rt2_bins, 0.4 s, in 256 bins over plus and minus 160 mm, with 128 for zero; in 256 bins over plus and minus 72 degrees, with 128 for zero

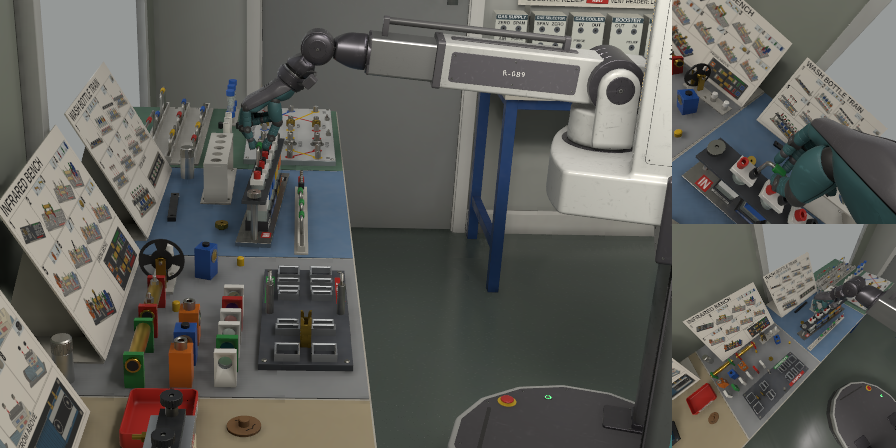R 726 202 186, 1 3 -100, 95 30 2, 10, tips 15 36 122, 23 62 122, 6 59 123, -8 29 71, -17 31 63. Base. Camera 61 2127 849, 23 -90 -38, -96 -26 3

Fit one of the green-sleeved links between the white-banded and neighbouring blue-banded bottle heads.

0 127 128 124 129 126 132 255 128 128 128 128 128 128 128 128 128 128 128 128 128 128 128 128 128 128
